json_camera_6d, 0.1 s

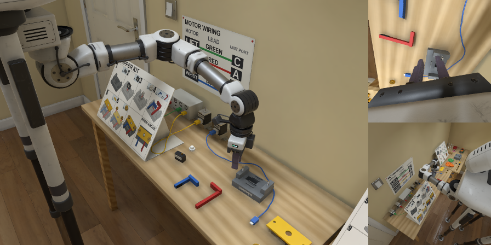R 173 129 997, 0 83 56, 39 -51 76, 30. Base. Camera 766, 0 -83 -55
{"arm": {"position": [0.173, 0.129, 0.997], "rotation": [-0.922, -0.215, 0.323, 0.388, -0.515, 0.765], "gripper": 0.030}, "base": [0.000, 0.000, 0.000]}

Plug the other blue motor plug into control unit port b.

{"arm": {"position": [0.182, 0.151, 0.972], "rotation": [-0.991, -0.075, 0.113, 0.136, -0.553, 0.822], "gripper": 0.030}, "base": [0.000, 0.000, 0.000]}
